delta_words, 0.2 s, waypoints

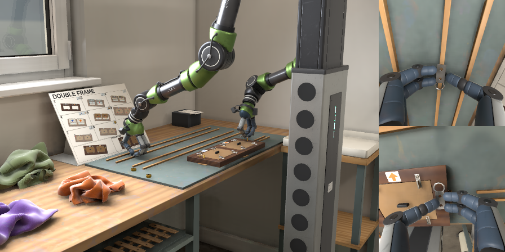R 250 465 1963, -4 100 -6, 58 7 81, 6, tips 0 -13 129, 12 11 131, -12 11 131. L -214 493 1760, 3 100 -2, -82 4 58, 15, tips 0 15 129, 12 -17 131, -12 -17 131. Base. Camera 508, 0 21 98, 100 0 0

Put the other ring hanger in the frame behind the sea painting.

R left 1 down 2 away 1 close 6t500506497i500496498m500495498 L right 0 open 2t500501500i500500500m500500500 B500500500
